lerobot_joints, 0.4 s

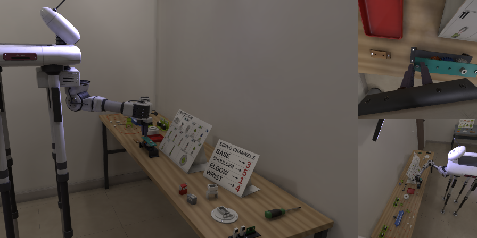R joints 43 86 -96 115 -97 86 -127, 668 114 96, 0 0 -100, 34 -94 0, 17. Torso joints 658. Base. Camera 3 -1717 741, 43 86 -27, 90 -44 3
{"j1.pos": 42.8, "j2.pos": 85.6, "j3.pos": -96.2, "j4.pos": 114.9, "j5.pos": -96.7, "j6.pos": 86.2, "j7.pos": -127.3, "grip.pos": 16, "t1.pos": 657.6, "forward.pos": 0.0, "left.pos": 0.0, "turn_left.pos": 0.0}

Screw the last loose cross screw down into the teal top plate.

{"j1.pos": 42.8, "j2.pos": 85.4, "j3.pos": -96.7, "j4.pos": 114.9, "j5.pos": -97.2, "j6.pos": 85.8, "j7.pos": -127.4, "grip.pos": 16, "t1.pos": 657.6, "forward.pos": 0.0, "left.pos": 0.0, "turn_left.pos": 0.0}
